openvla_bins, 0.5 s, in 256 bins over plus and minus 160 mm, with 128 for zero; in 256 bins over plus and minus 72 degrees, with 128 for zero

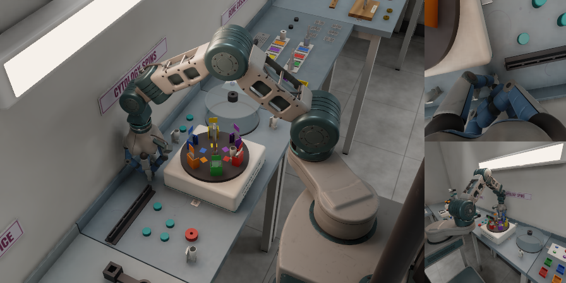R -188 75 1365, 1 72 69, -99 8 -7, 14, tips 0 -16 157, -23 0 96, 0 17 158, 16 0 128. Base. Camera 1055, -1 -72 -69

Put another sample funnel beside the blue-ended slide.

137 98 102 128 123 123 0 128 128 128 128 128 128 128 128 128 128 128 128 128 128 128
